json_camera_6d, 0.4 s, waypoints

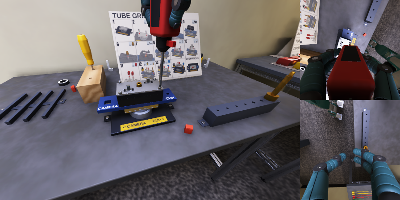R 330 -117 82, 1 80 61, -24 -58 77, 17, tips 0 -18 146, 12 16 146, -12 16 146. L 25 -141 170, 0 78 62, 50 53 -68, 35, tips 0 26 144, 12 -26 146, -12 -26 146. Base. Head 0 38. Camera 233, 0 -79 -61
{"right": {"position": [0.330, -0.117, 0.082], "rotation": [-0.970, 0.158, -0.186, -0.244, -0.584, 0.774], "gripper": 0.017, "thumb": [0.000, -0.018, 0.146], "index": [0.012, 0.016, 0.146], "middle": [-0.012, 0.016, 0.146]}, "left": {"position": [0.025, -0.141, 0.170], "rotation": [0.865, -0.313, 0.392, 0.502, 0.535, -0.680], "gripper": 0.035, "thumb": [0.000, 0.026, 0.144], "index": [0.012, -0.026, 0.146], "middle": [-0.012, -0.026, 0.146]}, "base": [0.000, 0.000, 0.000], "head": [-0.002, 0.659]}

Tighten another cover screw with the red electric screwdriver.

{"right": {"position": [0.330, -0.117, 0.083], "rotation": [-0.970, 0.158, -0.186, -0.244, -0.584, 0.774], "gripper": 0.017, "thumb": [0.000, -0.018, 0.146], "index": [0.012, 0.015, 0.146], "middle": [-0.012, 0.016, 0.146]}, "left": {"position": [0.024, -0.135, 0.175], "rotation": [0.865, -0.309, 0.395, 0.501, 0.533, -0.681], "gripper": 0.021, "thumb": [0.000, -0.004, 0.132], "index": [0.012, -0.001, 0.137], "middle": [-0.012, -0.002, 0.138]}, "base": [0.000, 0.000, 0.000], "head": [-0.002, 0.659]}
